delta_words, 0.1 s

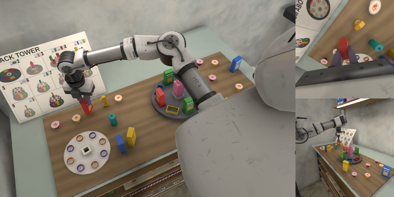R -309 756 591, -1 100 0, 99 1 -13, 21. Base. Camera 862, -4 78 62, 100 6 0

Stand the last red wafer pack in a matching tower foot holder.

R right 25 up 40 away 6 ccw 2 close 5
